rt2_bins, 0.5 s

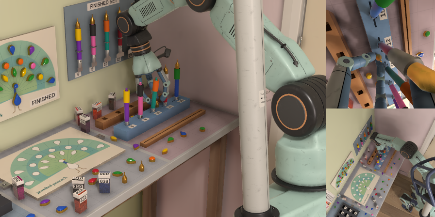R 538 7 64, -23 -20 -95, -89 45 12, 23, tips 0 -20 147, 17 9 147, -17 10 147. Camera -739 886 733, 74 -53 -41, -57 -82 2

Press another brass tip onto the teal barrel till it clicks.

0 128 128 128 128 128 128 240 128 135 128 122 125 128 135 124 128
